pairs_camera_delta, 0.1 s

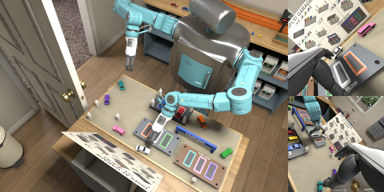R -60 -176 1120, -2 59 81, -21 79 -58, 80, tips 15 0 124, 21 94 125, 4 94 125. L 67 191 1099, -2 59 81, 54 -67 51, 96, tips 16 23 117, 21 -117 118, 4 -117 119. Base. Camera 1910, 2 -59 -81

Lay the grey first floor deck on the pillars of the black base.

R: position x=+0 y=+0 z=+0 grip=+1 thumb thumb_x=+0 thumb_y=+0 thumb_z=+0 index index_x=+0 index_y=+0 index_z=+0 middle middle_x=+0 middle_y=+0 middle_z=+0 | L: position x=-1 y=+12 z=+17 rotation rx=+0.0 ry=+0.2 rz=+0.2 thumb thumb_x=+0 thumb_y=+0 thumb_z=+0 index index_x=+0 index_y=+0 index_z=+0 middle middle_x=+0 middle_y=+0 middle_z=+0 | base forward=+0 left=+0 turn_left=+0.0
